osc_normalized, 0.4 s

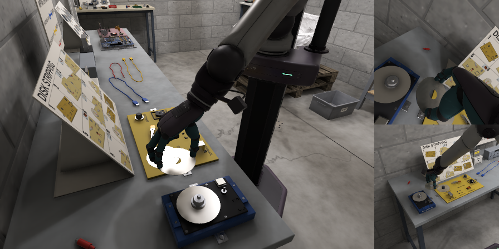R 628 -74 89, 0 0 -100, 77 -64 0, 72, tips 15 6 125, 23 92 126, 6 95 126, -11 43 57, -22 42 52. Base. Camera 966 131 451, -73 -39 -56, -48 88 2

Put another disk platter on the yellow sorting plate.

[-0.232, -0.354, -0.142, 0.000, 0.000, 0.000, -0.19, 0.000, 0.000, 0.000, 0.000, 0.000, 0.000, 0.000, 0.000, 0.000, 0.000, 0.000, 0.000, 0.000, 0.000, 0.000, 0.000, 0.000, 0.000]
